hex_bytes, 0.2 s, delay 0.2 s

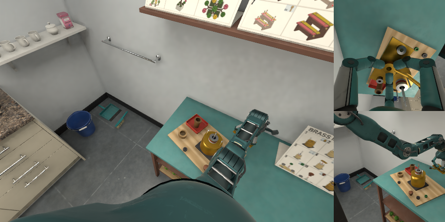R 435 724 387, 0 100 0, -84 0 -55, 22, tips 0 -20 135, 16 9 134, -17 10 135. Base. Camera 918, 0 79 62, 100 0 0

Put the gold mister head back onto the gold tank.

78B88A75C8017FF7D6F2A800800800800800800800800800800800800
